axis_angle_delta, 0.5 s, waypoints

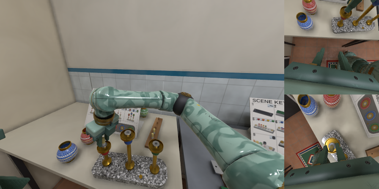R 546 -103 162, 24 10 -97, 39 -92 0, 26. L 483 97 181, 23 -45 -86, -89 -46 0, 45. Base. Head -36 20. Camera 201 -55 481, 76 -55 -34, -59 -81 0

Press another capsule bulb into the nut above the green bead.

right position: 0.0 -0.1 2.2; rotation: -0.12 0.12 -0.99 0.5; gripper: 3.4
left position: 0.0 0.0 -0.1
base: 0.0 0.0 0.0
head: 0.1 0.0
